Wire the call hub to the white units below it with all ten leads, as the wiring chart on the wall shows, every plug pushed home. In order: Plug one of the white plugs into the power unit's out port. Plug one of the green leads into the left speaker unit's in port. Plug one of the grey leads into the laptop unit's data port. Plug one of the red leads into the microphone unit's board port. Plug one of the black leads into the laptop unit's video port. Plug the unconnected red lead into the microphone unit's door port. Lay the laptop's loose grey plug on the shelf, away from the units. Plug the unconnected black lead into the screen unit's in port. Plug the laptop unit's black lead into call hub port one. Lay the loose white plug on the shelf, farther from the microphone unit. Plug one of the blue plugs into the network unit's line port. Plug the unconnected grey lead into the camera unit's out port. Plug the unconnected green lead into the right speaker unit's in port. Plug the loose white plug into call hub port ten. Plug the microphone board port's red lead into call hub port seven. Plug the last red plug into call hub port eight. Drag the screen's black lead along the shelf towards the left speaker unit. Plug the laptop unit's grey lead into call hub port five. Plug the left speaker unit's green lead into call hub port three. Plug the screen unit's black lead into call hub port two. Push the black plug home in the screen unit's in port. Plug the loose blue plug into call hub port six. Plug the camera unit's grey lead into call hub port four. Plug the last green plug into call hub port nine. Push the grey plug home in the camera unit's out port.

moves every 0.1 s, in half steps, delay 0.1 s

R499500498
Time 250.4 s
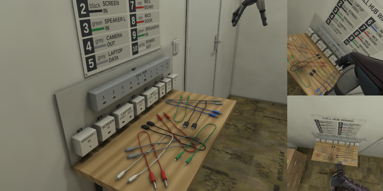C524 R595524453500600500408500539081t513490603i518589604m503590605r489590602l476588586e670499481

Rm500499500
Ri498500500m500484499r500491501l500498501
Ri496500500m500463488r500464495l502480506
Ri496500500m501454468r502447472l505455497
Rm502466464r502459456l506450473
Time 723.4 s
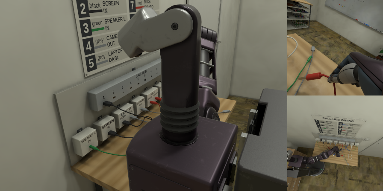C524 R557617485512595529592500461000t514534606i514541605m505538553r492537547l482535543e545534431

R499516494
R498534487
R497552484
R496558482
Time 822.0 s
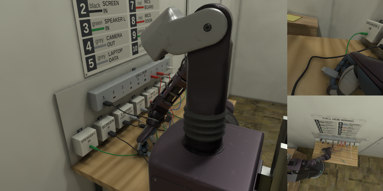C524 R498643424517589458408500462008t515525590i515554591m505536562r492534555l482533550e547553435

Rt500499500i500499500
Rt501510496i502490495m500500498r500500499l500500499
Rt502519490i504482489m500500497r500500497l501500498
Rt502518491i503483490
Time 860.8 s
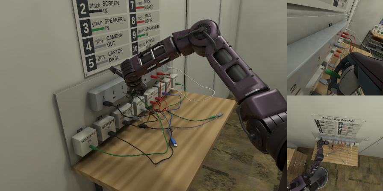C524 R483594461466591523556500583000t515530589i516547591m505537553r491536547l482535543e545529413

R497496499500504500500
R495496503499506498500
R491496504499506498500
R489498505
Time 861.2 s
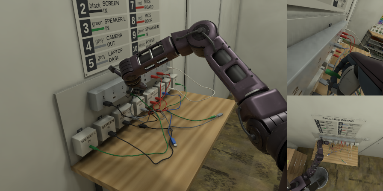C524 R482594461467591523557500582000t515530589i516547591m505537553r491536547l482535543e544529413

R489498505
R493498503
hold
R497498499
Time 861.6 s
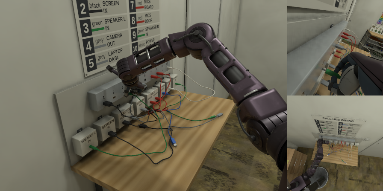C524 R480593463467592524559500581000t514530589i516547591m505537553r491536547l482535543e542531413

hold
hold
hold
R492500502502500504500
R486500507501500506500
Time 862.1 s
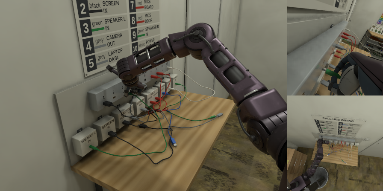C524 R480593463467591524559500581000t514530589i516547591m505537553r491536547l482535543e541531413

R482500509500502504500
R480500509499504503500
R476498509497504504500
R474500510497504504500
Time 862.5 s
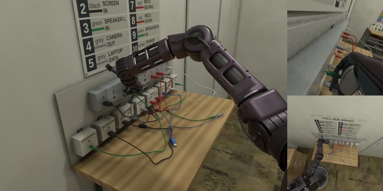C524 R478593464465590524561502580000t512530589i516547591m505537553r491536547l482535543e540533413

hold
R482500504t507520487i505480485
R484500503500500500500
hold
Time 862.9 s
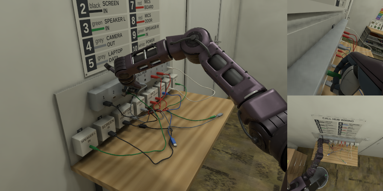C524 R477593465464590524562504578000t510531588i516547591m505537553r491536547l482535543e538535413

hold
R489500501t506515492i504484490
R494500501t502505498i501494497
R497500499t500499500i500501500
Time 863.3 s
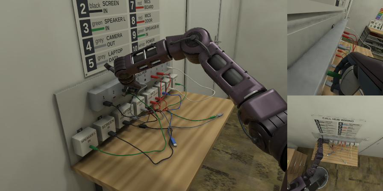C524 R477593465464590524562504578000t510531588i516547591m505537553r491536547l482535543e538535413

R501498497t501497500i500502500
Rt501495500i500504500
R504498494t503493501i499506500m500499504r500498502l500499501
R519492484t503495502i499506500m500500505r500497503l500498505
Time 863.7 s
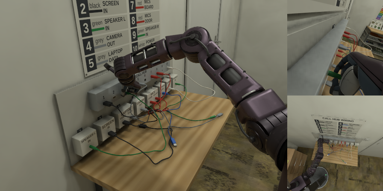C524 R477593465464590524562504578004t510527588i515550591m505537553r491536547l482535543e539534413

R540484472t503499502i499503501m500500505r500499505l500499504
R563476459t502501501i500501500m500500505r500500503
R578472450r500500502l501500501e568446485
R571474453t501500500m500500503r500500502l501500501
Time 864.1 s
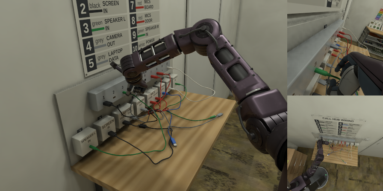C524 R485590459464590524562504579010t513524590i514556591m505537560r491534552l482533547e546528413

R556480464l500500501
R531492481r500500502l500500501
R512498492r500500502l500500501
Rl500500501
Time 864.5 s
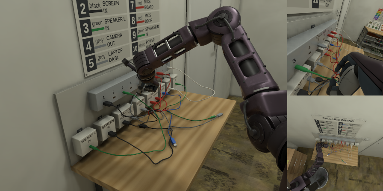C524 R495587453464590524562504579010t514524590i515556591m505537562r492534554l482533549e557521410

hold
hold
Rt500499501i499501502l501500501
Rt500494507i498507509
Rt500482513i498520513
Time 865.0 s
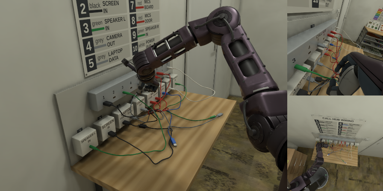C524 R495587453464590524562504578011t514523591i514556592m505537562r492534555l482533550e557521410

Rt500474512i499526510
Rt500474505i501522503
Rt499484500i501512499
Rt498492499
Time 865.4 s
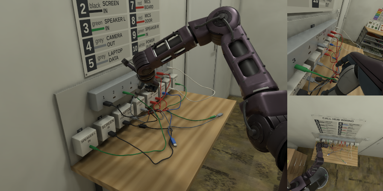C524 R495587453465590524562504578045t514501605i512581606m505537562r492534555l482533550e557521410

Rt499497499
hold
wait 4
R505492496t500506501i500497501
R509484491t500517502i500488501
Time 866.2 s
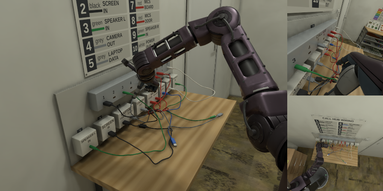C524 R495587453464590524562504578060t513489603i513587604m505537562r492534555l482533550e557521410

R513480490i500488501
R513480490t500512500i500490499
R508486494t500510499i500491499
Rt500512500i500489500
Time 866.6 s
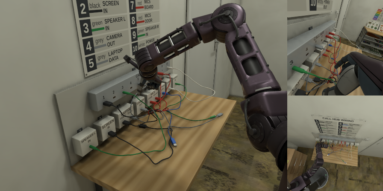C524 R497583452464590524562504578035t513507605i513573605m505537562r492534555l482533550e559519409

R501500497t500512500i500487500
Rt500509500i500488500
Rt500509500i500495500
Rt500503500i500495500
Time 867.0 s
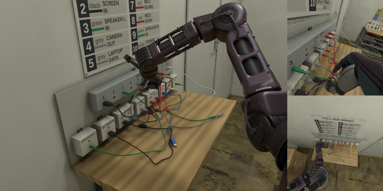C524 R497583452464590524562504578016t513519605i513559605m505537562r492534555l482533550e560519409

Rt500504500
R501498502504496498500t500506498i501492498
R501494515509488491500t499501500i499499500
R499486536521472479500t500509498i501492498m500500499l500500499e500504504
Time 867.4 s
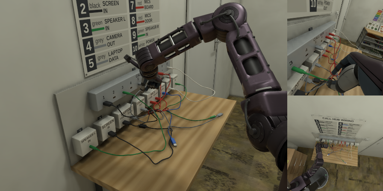C524 R498583452465590524560502580005t513526604i514552604m505537562r492534555l482533550e560518408

R501476557533456462500t499498501i499502501m500499500l500499500e501508511
R502468574543444446500m500500501e503510512
R506460582550440434500t500496501m500500501e503512512
R505456580555440425500e505512511
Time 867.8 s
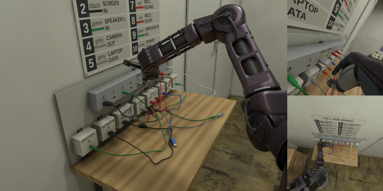C524 R498578465482591537528469591006t512526605i513553605m505536563r492534555l482532550e560519410

R505452571557444420500l500501500e506512513
R502456556552454424500e503512512
R502464541545466436500e502510510
R499474527532478456500e502508508
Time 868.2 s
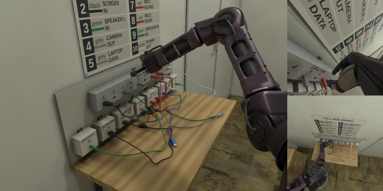C524 R500569480509574567471438573007t513525605i513553605m505537563r492534555l482533550e561521412

R500484513517488476500
R501494502507496492500
R501498497
hold
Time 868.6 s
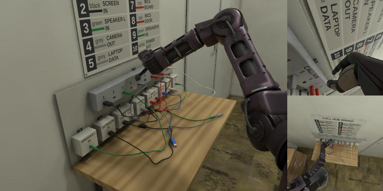C524 R500566483514564575456436563007t513525605i513553605m505537563r492534555l482533550e562522412

hold
B501501499
B505507491
B514518477
B525530461
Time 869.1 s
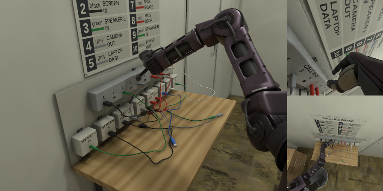C524 R501567484515564575457436564007t513525605i513553605m505537563r492534555l482533550e562522412

B533539449
B538544442
B538544441
B533538448
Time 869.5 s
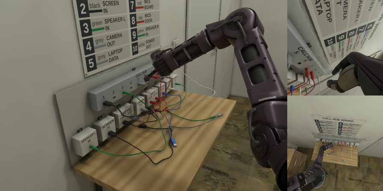C524 R516566476526564572467436569007t513525605i513553605m505537563r492534555l482533550e565522399

B525530460
B515518476
hold
hold
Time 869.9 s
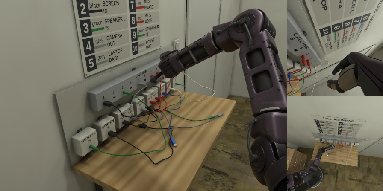C524 R525566471533564569474436572007t513525605i513553605m505537563r492534555l482533550e567522388

hold
hold
hold
hold
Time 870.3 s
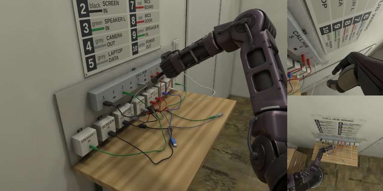C524 R526566472533564569474436572007t513525605i513553605m505537563r492534555l482533550e567522388

hold
hold
hold
R500496500502498495500
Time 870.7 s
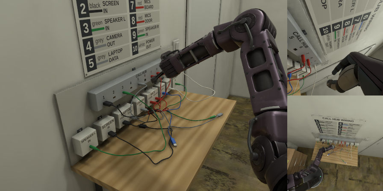C524 R526566472533564569474436572007t513525605i513553605m505537563r492534555l482533550e567522388

R502490504506494484500
R503486512510490471500e499504503
R504480518514486456500e501506506
R504476522519482442500e501508506
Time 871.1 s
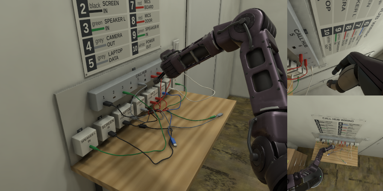C524 R526565473537558573465437569007t513525605i513553605m505537563r492534555l482533550e566522388

R504470522524480429500e500506504
R502468523528478416500e498506505
R498464523533478402500e499506507
R492466521537478392500e499508507
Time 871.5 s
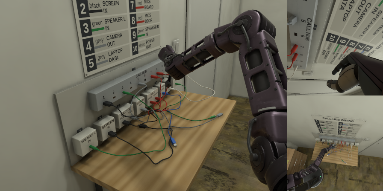C524 R527558479547525585429453553007t513525605i513553605m505537563r492534555l482533550e566523388

R488470517543480380500e499508507
R483478510547482371500e499508507
R478486504553482364500e499508507
R474502497558480357500e501508506
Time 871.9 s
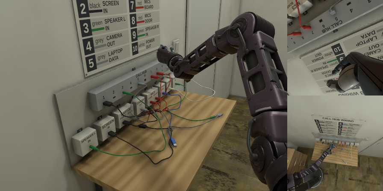C524 R525550483529465589407513535007t513525605i513553605m505537563r492534555l482533550e566524389

R475516490564480355500e501508506
R476536483567478353500e501508506
R483552479568474355500e501508506
R493570477569470356500e501508506
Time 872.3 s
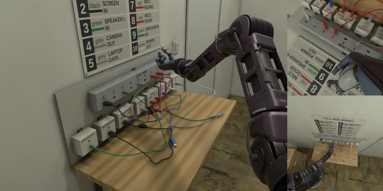C524 R517554481451436560459577549007t513525605i513553605m505537563r492534555l482533550e566525390

R508582474568466359500e498506505
R524590475564462365500e498506505
R538590477560458374500e500506504
R552588480555456383500e501508506
